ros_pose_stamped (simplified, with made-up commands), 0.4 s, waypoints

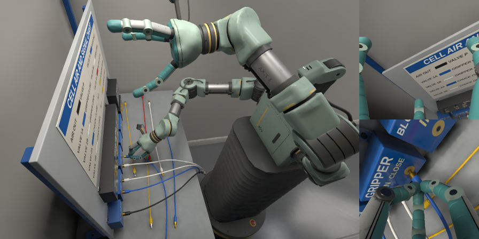R 710 -101 929, 75 7 -66, -66 -7 -75, 0, tips 0 -5 145, 8 5 146, -8 3 147. L 655 41 1536, 98 0 -17, 0 -100 0, 142, tips 0 82 147, 71 -41 147, -71 -41 147. Base. Camera 639 403 1732, -19 -65 -74, -98 20 8
right_pose: {position: {x: 0.7104, y: -0.1012, z: 0.9290}, orientation: {x: -0.677, y: 0.610, z: -0.278, w: 0.304}}
right_gripper: {position: 0.0000}
right_thumb: {thumb_x: 0.0000, thumb_y: -0.0054, thumb_z: 0.1451}
right_index: {index_x: 0.0080, index_y: 0.0051, index_z: 0.1463}
right_middle: {middle_x: -0.0079, middle_y: 0.0032, middle_z: 0.1467}
left_pose: {position: {x: 0.6545, y: 0.0406, z: 1.5358}, orientation: {x: -0.766, y: 0.001, z: -0.643, w: 0.002}}
left_gripper: {position: 0.1421}
left_thumb: {thumb_x: 0.0000, thumb_y: 0.0820, thumb_z: 0.1466}
left_index: {index_x: 0.0711, index_y: -0.0410, index_z: 0.1465}
left_middle: {middle_x: -0.0711, middle_y: -0.0410, middle_z: 0.1465}
base: {forward: 0.0000, left: 0.0000, turn_left: 0.000}

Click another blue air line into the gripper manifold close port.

right_pose: {position: {x: 0.7158, y: -0.1015, z: 0.9304}, orientation: {x: -0.677, y: 0.609, z: -0.279, w: 0.306}}
right_gripper: {position: 0.0067}
right_thumb: {thumb_x: 0.0000, thumb_y: 0.0070, thumb_z: 0.1378}
right_index: {index_x: -0.0110, index_y: -0.0069, index_z: 0.1332}
right_middle: {middle_x: 0.0130, middle_y: -0.0078, middle_z: 0.1327}
left_pose: {position: {x: 0.6547, y: 0.0407, z: 1.5358}, orientation: {x: -0.766, y: 0.001, z: -0.643, w: 0.001}}
